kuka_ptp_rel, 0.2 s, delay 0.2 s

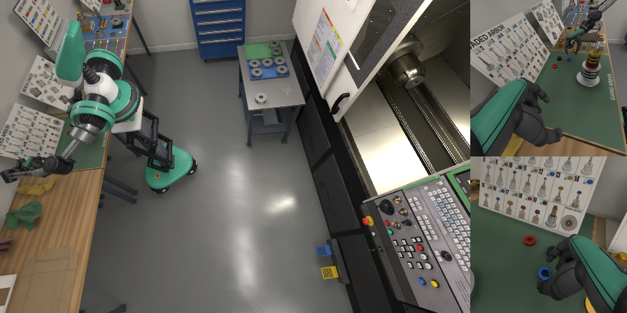R joints 59 54 -96 83 89 -11 26, 509 -188 55, -5 51 -86, 100 8 0, 23, tips 15 21 125, 15 73 126, 6 43 73, -10 40 66, -22 39 60. L joints 66 50 -74 58 125 -78 -48, 497 273 202, -41 -28 -87, -57 82 1, 35, tips 15 -13 125, 15 -81 125, 7 -44 74, -10 -41 66, -21 -39 60. Torso joints 431. Base. Camera -684 943 1361, -4 -43 -90, -99 13 -2

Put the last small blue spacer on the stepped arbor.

R: PTP_REL {A1 -3.26, A2 -2.74, A3 3.30, A4 -4.42, A5 5.53, A6 -0.50, A7 -7.71}
R: GRIP(22.3)
L: PTP_REL {A1 -0.02, A2 0.11, A3 0.01, A4 0.20, A5 0.00, A6 0.06, A7 0.06}
L: GRIP(34.3)
